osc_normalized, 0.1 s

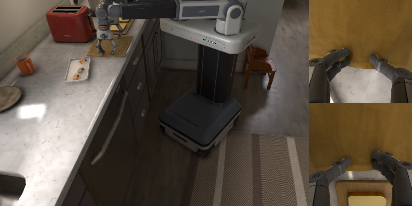R 410 -426 933, 2 -1 -100, 59 -81 2, 40, tips 0 -27 145, 12 29 146, -12 30 147. L 560 -316 934, 4 -7 -100, -59 80 -8, 37, tips 0 26 144, 12 -28 146, -12 -28 147. Camera 1281 789 1682, -51 -53 -68, -67 74 -7

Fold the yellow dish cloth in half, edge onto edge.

[-0.015, 0.021, 0.000, 0.000, 0.000, 0.000, 0.30, 0.000, 0.000, 0.000, 0.000, 0.000, 0.000, 0.000, 0.000, 0.000, -0.021, 0.023, -0.003, 0.023, 0.024, 0.006, 0.28, 0.000, 0.000, 0.000, 0.000, 0.000, 0.000, 0.000, 0.000, 0.000]
